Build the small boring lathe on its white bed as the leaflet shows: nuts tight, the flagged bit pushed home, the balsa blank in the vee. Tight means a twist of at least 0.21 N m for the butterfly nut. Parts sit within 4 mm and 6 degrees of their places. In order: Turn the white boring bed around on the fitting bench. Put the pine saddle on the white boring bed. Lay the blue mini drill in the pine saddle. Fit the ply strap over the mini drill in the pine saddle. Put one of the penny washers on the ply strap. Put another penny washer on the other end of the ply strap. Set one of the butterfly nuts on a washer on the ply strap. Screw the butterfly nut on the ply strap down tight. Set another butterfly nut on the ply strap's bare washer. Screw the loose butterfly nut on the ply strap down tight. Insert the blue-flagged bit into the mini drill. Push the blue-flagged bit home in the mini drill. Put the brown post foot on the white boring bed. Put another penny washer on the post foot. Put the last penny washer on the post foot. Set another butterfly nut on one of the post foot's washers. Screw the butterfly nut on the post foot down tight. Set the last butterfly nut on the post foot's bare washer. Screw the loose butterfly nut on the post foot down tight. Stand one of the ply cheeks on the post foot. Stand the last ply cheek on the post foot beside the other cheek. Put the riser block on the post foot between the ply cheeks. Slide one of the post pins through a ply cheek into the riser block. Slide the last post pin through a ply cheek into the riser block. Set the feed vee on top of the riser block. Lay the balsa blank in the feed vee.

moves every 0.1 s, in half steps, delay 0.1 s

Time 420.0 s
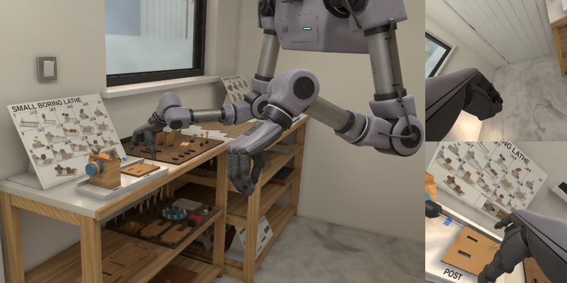C514 R440604594494600499417495556066t515491624i525599626m505543574r489540565l473538559e544554593 L521573433508599486596496526000t514459623i521449625m505450625r489449622l471448609e611551473

Rt500499500i500504499
Rt500498499i501505498
Rt500497499
hold
hold
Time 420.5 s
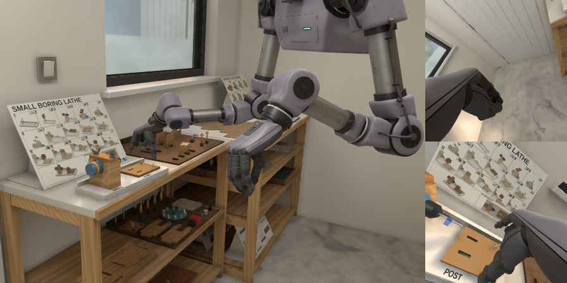C514 R439604594494600499417495556068t515489623i525601626m505544574r489540566l473538559e544554593 L521573433508599486596496526000t514459623i521449625m505450625r489449622l471448609e611551473

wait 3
R502500504500502500500t500503501i500502499
R509498521500510500500t500509502i500499500
R517494543500522500500t500512501i500496499
R526494568500534500500t500513500i500495499
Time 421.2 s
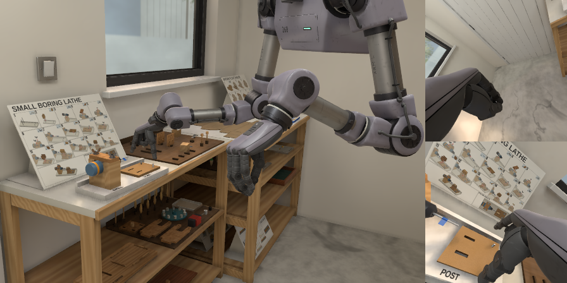C514 R441604597494600500420495560062t515493624i525597627m505544574r489540566l473538559e544554594 L521572433508599486596496526000t514459623i521449625m505450625r489449622l471448609e611551473

R535494584500542500500t500511495i499494498
R540494592500546498500t500510491i499493497
R540494596498548498500t500510487i499492493
R538498596498548498500t500510488i499491489
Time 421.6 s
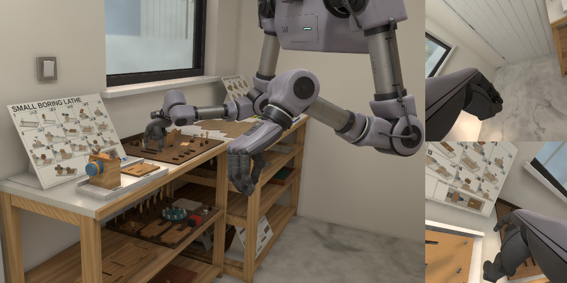C514 R448603614494600501442496581042t515509618i524588624m505544574r489540566l473538559e547553605 L521573433508599486597496526000t514459623i521449625m505450625r489449622l471448609e611551473

R540502598500548498500t500510493i499491487
R538504596500548498500t500510497i499491491
R540506596500548496500i499490495
R540506598500548496500t500505500i499490499
